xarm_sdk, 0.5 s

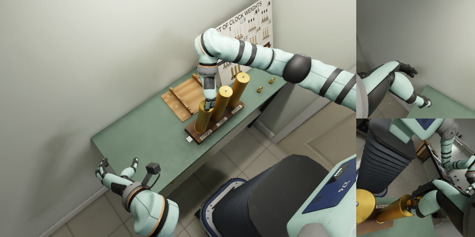R 480 3 245, 0 1 -100, -77 64 0, 12, tips 13 27 104, 20 51 105, 5 51 104. L 469 351 322, 63 -44 -64, -58 -82 0, 66, tips 13 0 105, 20 -79 106, 5 -79 105. Base. Camera 265 337 866, 34 -31 -89, -65 -76 2
right.set_servo_cartesian([480.0, 3.0, 244.9, 179.7, 0.2, -129.6])
right.set_gripper_position(125)
right.move_thumb(13.2, 26.5, 103.9)
right.move_index(19.9, 50.7, 104.7)
right.move_middle(5.2, 51.3, 104.4)
left.set_servo_cartesian([468.6, 350.6, 321.6, -179.7, -50.2, -35.4])
left.set_gripper_position(700)
left.move_thumb(12.5, 0.0, 104.9)
left.move_index(19.9, -78.9, 105.7)
left.move_middle(5.3, -79.0, 105.2)
base.move(0.0, 0.0, 0.0)

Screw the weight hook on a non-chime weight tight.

right.set_servo_cartesian([479.9, 3.0, 244.4, 180.1, 0.1, -151.1])
right.set_gripper_position(0)
right.move_thumb(14.1, 40.7, 99.0)
right.move_index(18.7, 43.4, 101.9)
right.move_middle(5.0, 43.7, 101.5)
left.set_servo_cartesian([468.6, 351.0, 321.4, -179.6, -50.2, -35.5])
left.set_gripper_position(698)
left.move_thumb(12.4, -0.1, 104.9)
left.move_index(19.9, -78.7, 105.7)
left.move_middle(5.2, -78.9, 105.3)
base.move(0.0, -0.1, 0.0)
